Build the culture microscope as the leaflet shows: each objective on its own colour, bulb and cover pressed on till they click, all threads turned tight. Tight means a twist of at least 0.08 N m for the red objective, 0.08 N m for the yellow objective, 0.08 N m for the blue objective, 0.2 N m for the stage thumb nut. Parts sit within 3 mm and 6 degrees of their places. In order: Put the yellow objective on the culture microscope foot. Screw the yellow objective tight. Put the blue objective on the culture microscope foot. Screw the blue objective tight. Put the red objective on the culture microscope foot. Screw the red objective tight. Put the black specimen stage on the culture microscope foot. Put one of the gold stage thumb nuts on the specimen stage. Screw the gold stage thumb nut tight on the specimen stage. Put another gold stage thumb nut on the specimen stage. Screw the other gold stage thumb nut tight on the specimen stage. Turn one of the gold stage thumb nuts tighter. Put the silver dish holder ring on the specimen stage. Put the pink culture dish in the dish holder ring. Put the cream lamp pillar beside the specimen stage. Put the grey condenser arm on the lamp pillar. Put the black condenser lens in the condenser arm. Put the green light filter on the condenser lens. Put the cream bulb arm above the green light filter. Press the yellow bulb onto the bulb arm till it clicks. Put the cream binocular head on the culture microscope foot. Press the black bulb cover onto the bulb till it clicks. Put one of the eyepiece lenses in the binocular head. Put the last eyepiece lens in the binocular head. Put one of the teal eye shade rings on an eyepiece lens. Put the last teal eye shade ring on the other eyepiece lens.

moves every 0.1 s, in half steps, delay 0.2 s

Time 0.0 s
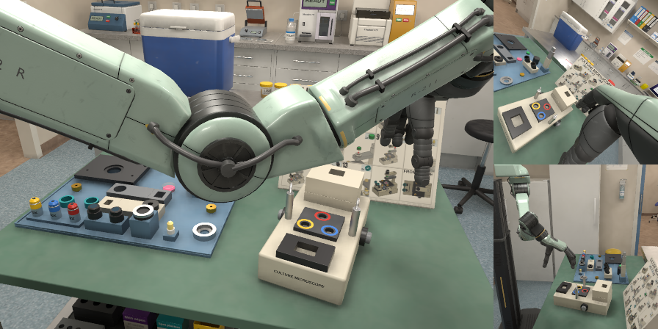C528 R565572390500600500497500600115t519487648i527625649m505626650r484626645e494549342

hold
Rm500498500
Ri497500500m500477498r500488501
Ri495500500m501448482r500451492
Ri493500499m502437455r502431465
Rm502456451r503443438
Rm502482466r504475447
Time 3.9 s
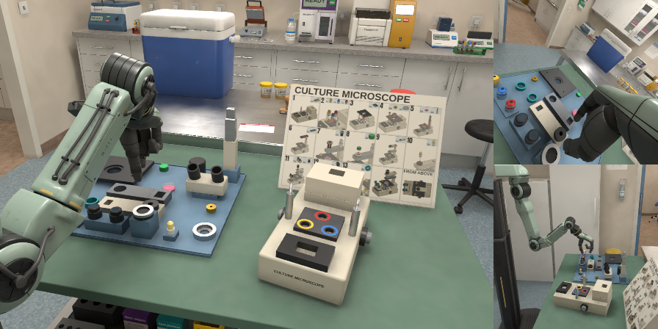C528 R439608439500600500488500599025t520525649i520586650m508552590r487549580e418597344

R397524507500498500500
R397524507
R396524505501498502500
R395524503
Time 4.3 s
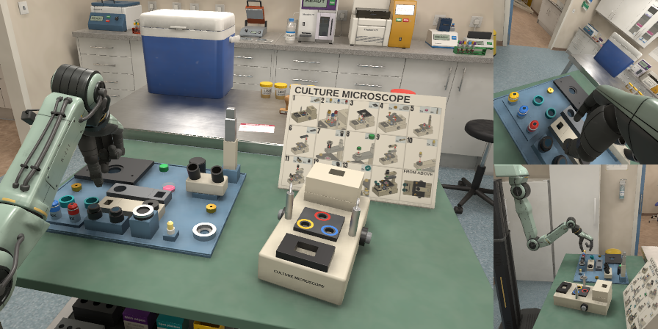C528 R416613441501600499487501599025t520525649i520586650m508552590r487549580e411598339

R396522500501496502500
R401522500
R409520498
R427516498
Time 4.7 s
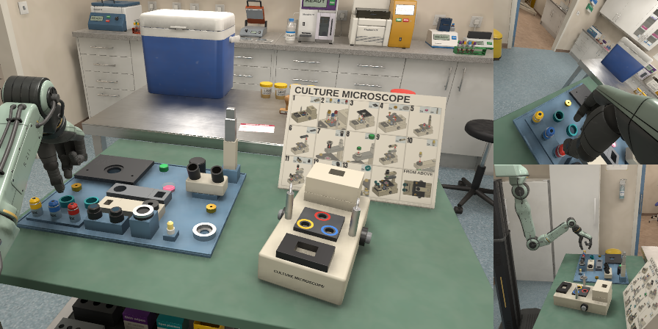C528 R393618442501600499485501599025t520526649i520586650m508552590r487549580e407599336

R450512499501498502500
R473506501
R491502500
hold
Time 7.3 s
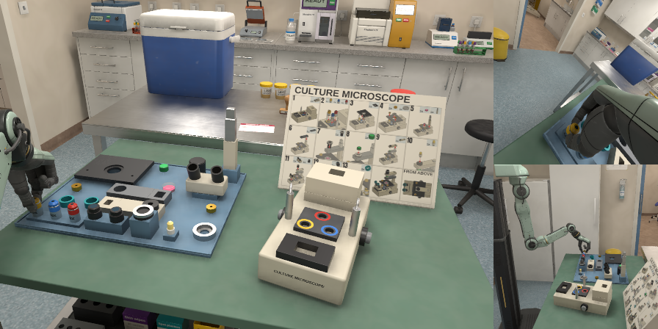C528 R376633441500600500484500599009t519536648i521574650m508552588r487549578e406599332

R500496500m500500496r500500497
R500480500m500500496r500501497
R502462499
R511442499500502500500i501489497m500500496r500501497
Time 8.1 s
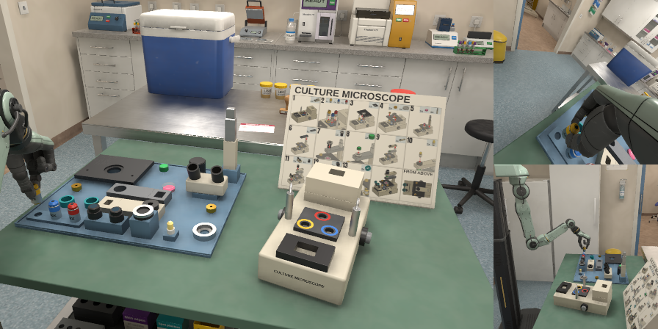C528 R379621441500600501486499599008t519536648i521574650m508552578r487550570e406599334

R596446485497518499500
R601456485499520498500
R605464485499522498500
R607470484499522498500
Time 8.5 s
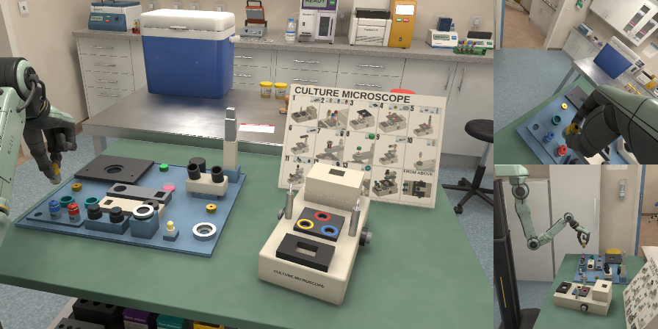C528 R396607438499600501497499600009t519536648i521574650m508553577r487551568e407599337

R607472484499522498500
R609476483499522498500
R609478483499522498500
R609482483499522498500
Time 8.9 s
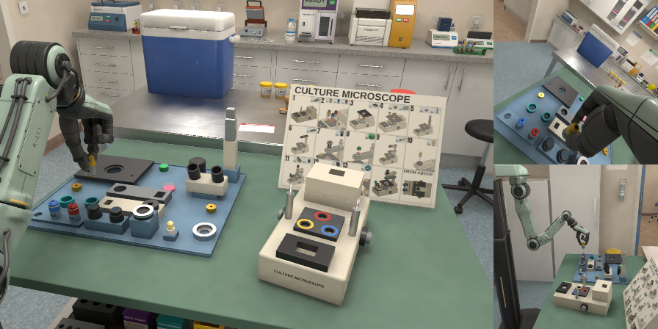C528 R419600435499600501513499599009t519536648i521574650m508553577r487551568e411598339

R610482485499522498500
R611486484499522498500
R611488484501522497500
R611490482501522497500
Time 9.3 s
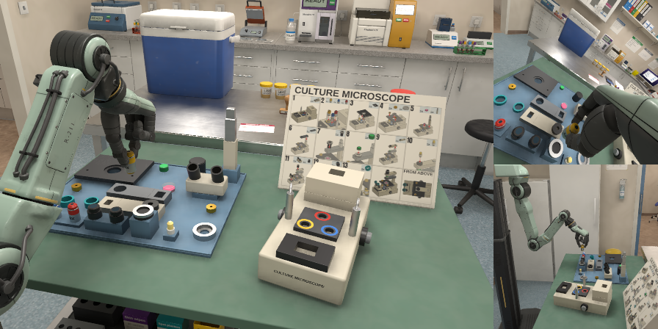C528 R442595431499600501529499596009t519536648i521574650m508553577r487551568e416597342

R611492482499522498500
R611494482499522498500
R611496484499522498500
R611498484499524498500
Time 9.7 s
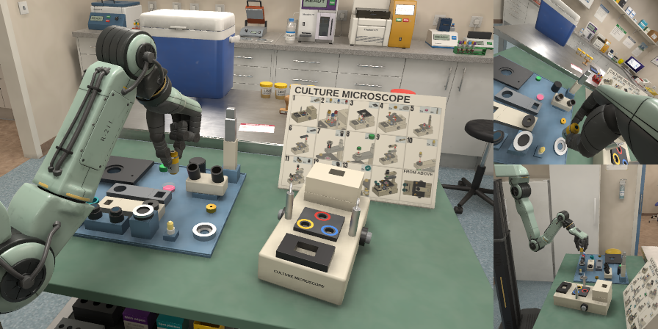C528 R466593427500600501544499590009t519536648i521574650m508553577r487551568e423596346

R611500484500524496500
R611504482500522496500
R611508482499522498500
R611514482499522498500
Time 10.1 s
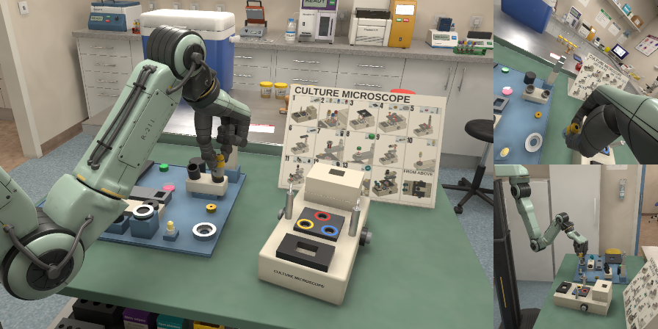C528 R490593424500600501559499581009t519536648i521574650m508553577r487551568e433593349

R609522483501522497500
R604532483501522497500
R598542484501520497500t502511498m500501499r499501499
R582558488501516497500
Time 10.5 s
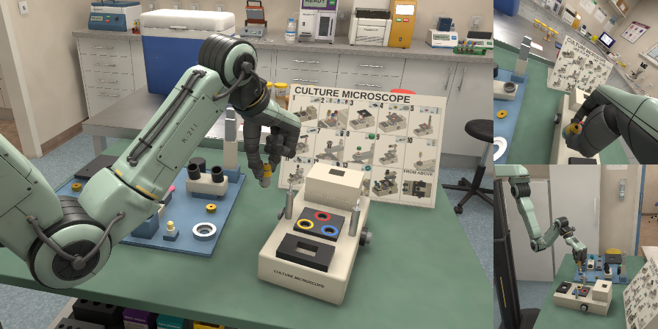C528 R514596420500600500571500571009t519536648i521574650m508553577r487551568e442590351

R559568492501512497500
R534560496501508497500
R512544498
R502522499501502497500
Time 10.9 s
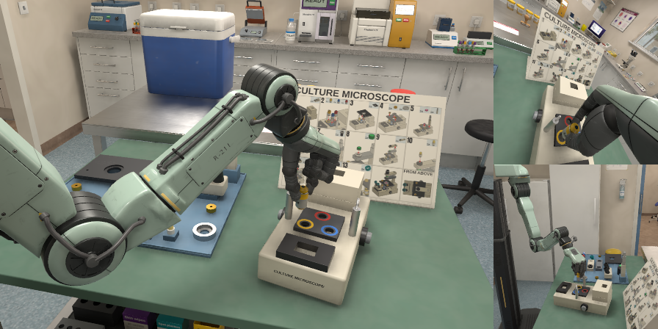C528 R532608417500600500579500562009t520536649i521574650m508554576r486552567e447588350

hold
R500500500
hold
hold
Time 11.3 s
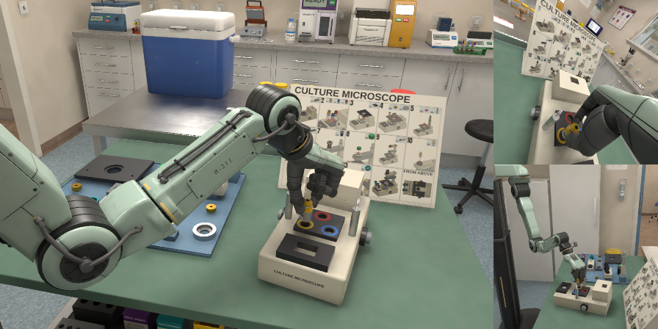C528 R534614417501600501580499560009t520536649i521574650m508554576r486552567e446589349

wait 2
R500502500
R500506500498500501500
R501508502
R501508502498500501500
R500510500
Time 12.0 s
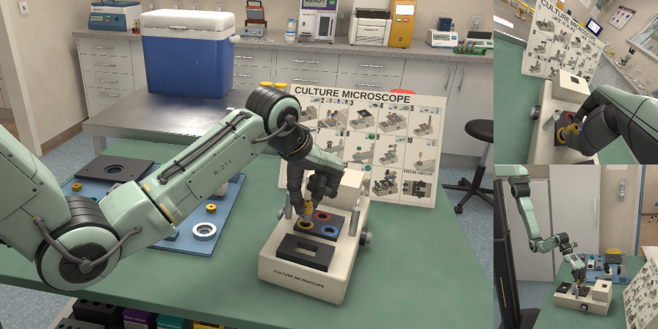C528 R534614417501600500580499560009t520536649i521574650m508554576r486552567e446589349

R500508500
R500506500
hold
hold
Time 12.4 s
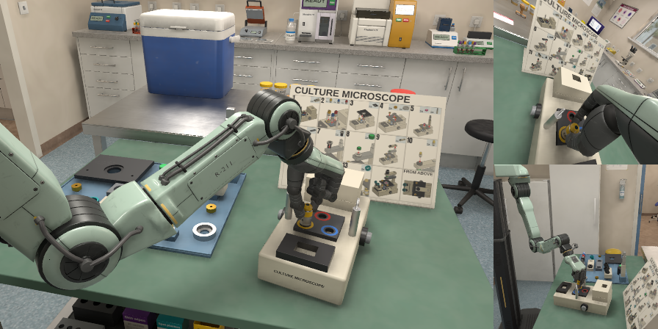C528 R534617417501600499580500560009t520536649i521574650m508554576r486552567e446589349

Rt500503499i500497499m500500501r500500501
Rt500496500i500504500m500500503r500499502
Rt498496500i502504500r500499503
Rt492498500i507502500m500500503r500499503
Rt487503500i513497500m500500503
Rt485507500i514493500r500500502
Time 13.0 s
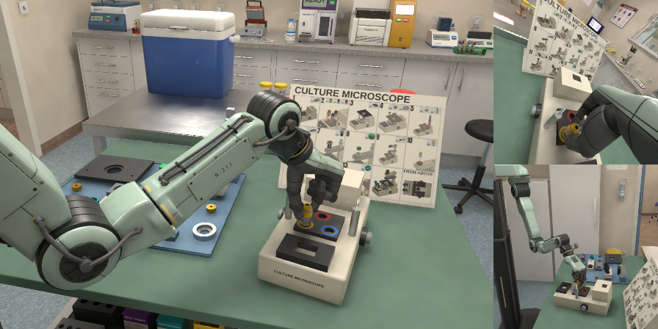C528 R534617417501600499580500560014t519533649i522577650m508554578r486551569e446589349

Rt490509500i509492500m500500502r500500502
Rt498508500i502493499
Rt505509500i496492499m500500501
Rt508508499i495492498m500500501r500500501
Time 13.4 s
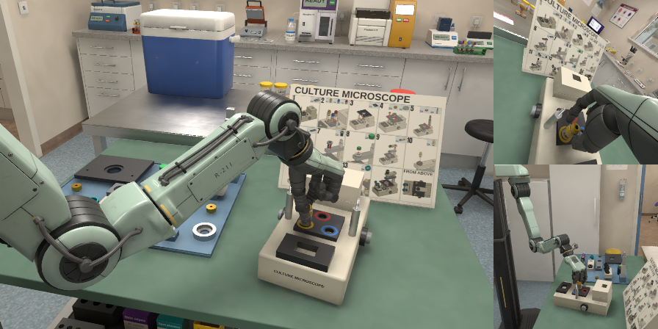C528 R534617417501600499580500560006t503538649i537571650m508554581r486551572e446589349

Rt507504500i496495499
Rt506502500m500500501
Rt507502499i496497498
Rt508502499i494497498
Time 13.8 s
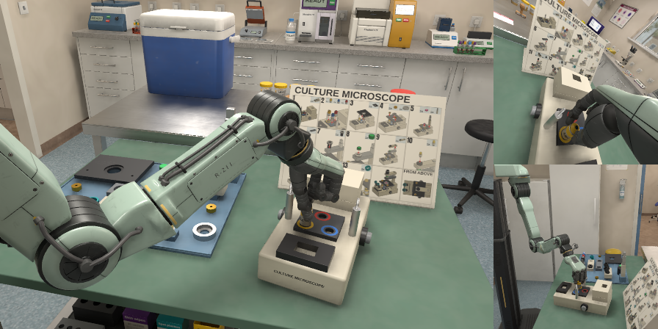C528 R534617417501600499580500560000t506544649i535567650m508554582r486550573e446589349

Rt509502499i493497498r500500501
Rt510503499i493496498
Rt510505499i494495498m500500501
Rt510506498i495494498
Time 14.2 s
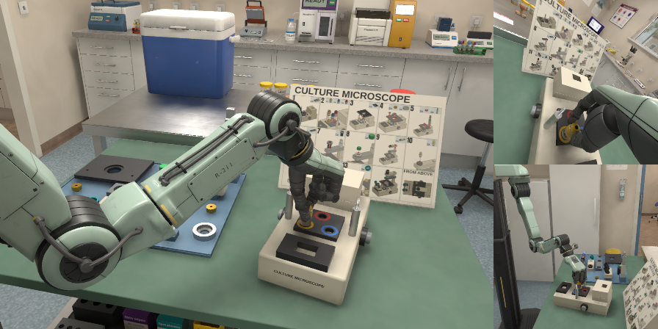C528 R534617417501600499580500560004t509539649i530571650m508554583r486550574e446589349

Rt509507498
Rt504499500i498501500
Rt502496500i499504500
Rt501496500i501505500
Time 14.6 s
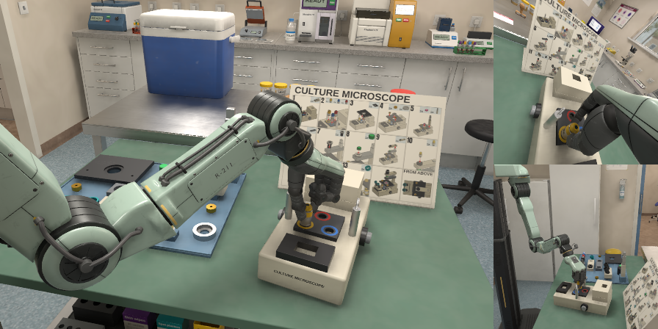C528 R534617417501600499580500560009t517536649i522573651m508554584r486550574e446589349

Rt496498499i505503499
Rt489502500i510499500
Rt485506500i513494500
Rt487508500i512492500
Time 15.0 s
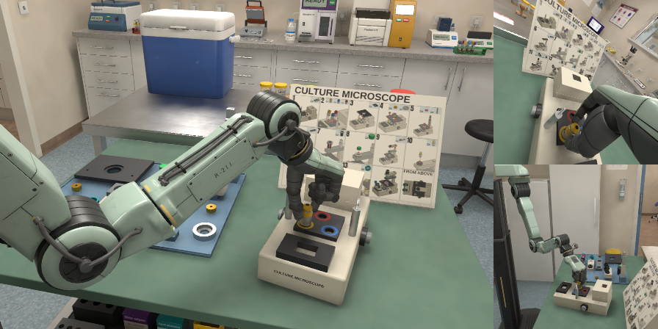C528 R534617417501600499580500560015t518532649i523578650m508554584r486551574e446589349

Rt495508499i505492499
Rt502509500i498492499
Rt507509499i495492498
Rt508505500i496494499
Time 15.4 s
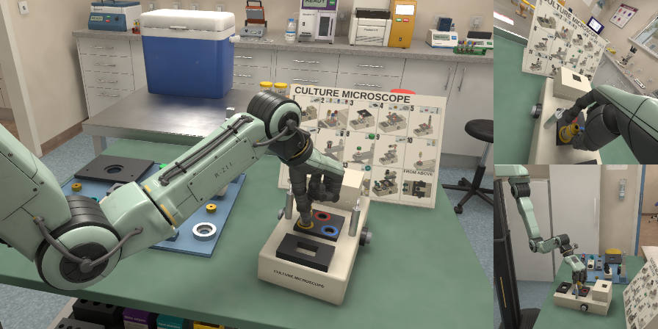C528 R534617417501600499580500560002t503540649i537569650m508554584r486550574e446589349

Ri496496499
R499500498t507502500
Rt507502499i495497498
Rt509502499i495497498
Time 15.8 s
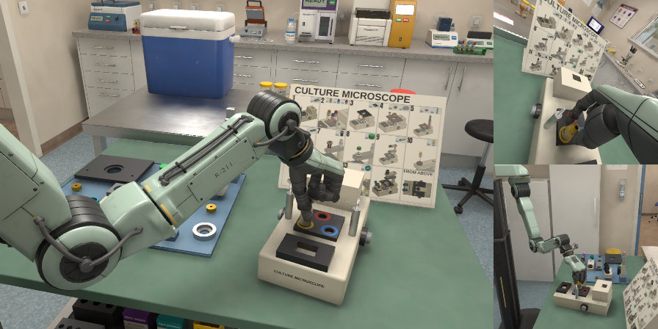C528 R534617417501600500580500560000t507543649i534568651m508554584r486550574e446589349

Rt510503499i494496498
Rt510504499i493495498
Rt510505498i494495497
Rt509506498i495494497
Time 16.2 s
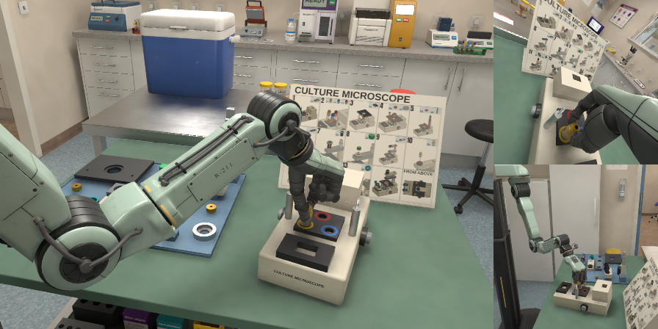C528 R534617417501600500580500560005t511538649i529571651m508554584r486550574e446589349

Rt505499500i497500500
Rt503497500i499503500
Rt501495500i500504500
Rt498497500i503503500
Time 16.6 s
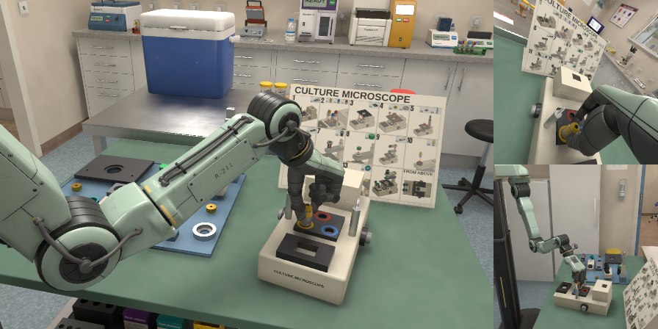C528 R534617417501600499580500560010t518536649i521574650m508554584r486550574e446589349

Rt491500500i508500500
Rt486505500i513496500
Rt486508500i514492500
Rt492508500i508492500
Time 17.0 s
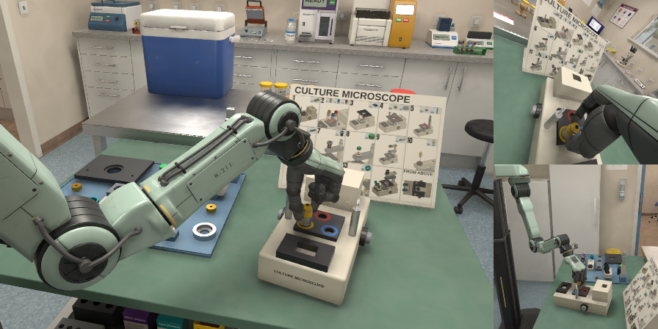C528 R534617417501600499580500560015t516532649i525578650m508554584r486550574e446589349

R500500500t500508500i501492499
Rt505509499i495492498
Rt507508499i494492498
Rt506503500i496495499
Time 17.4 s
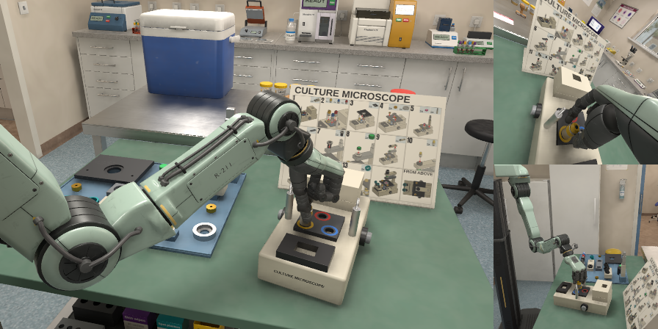C528 R534617417501600499580500560001t503541649i538568650m508554584r486550574e446589349

Rt506502500i496496499
Rt508502500i496496498
Rt509502499i495497498
Rt509503498i494496497
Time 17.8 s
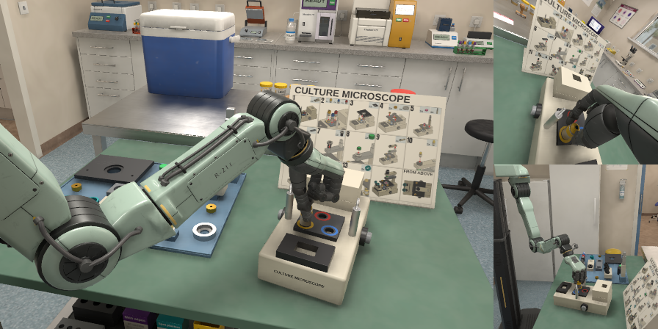C528 R534617417501600500580500560000t506543649i534568651m508554584r486550574e446589349

Rt510504498i493496497
Rt510505498i494495497
Rt509506498i495494498
Rt508507498
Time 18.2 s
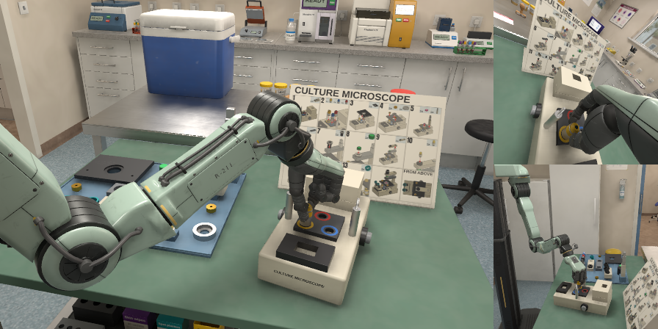C528 R534617417501600499580500560007t512538649i528572650m508554584r486550574e446589349

Rt503498500i498501500
Rt501496500i499504500
Rt500496500i501504500
Rt495498500i506502500
